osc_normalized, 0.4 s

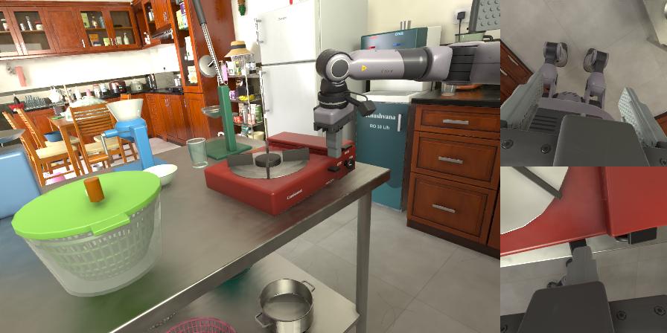R 386 -524 101, -3 -18 -98, -64 -76 15, 0. L 341 -17 350, 0 0 -100, 0 -100 0, 94. Camera 483 171 338, 16 -92 -35, -99 -12 -11

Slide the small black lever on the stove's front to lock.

[-0.010, 0.024, -0.077, 0.053, -0.012, 0.000, 1.00, 0.000, 0.000, 0.000, 0.000, 0.000, 0.000, -1.00]
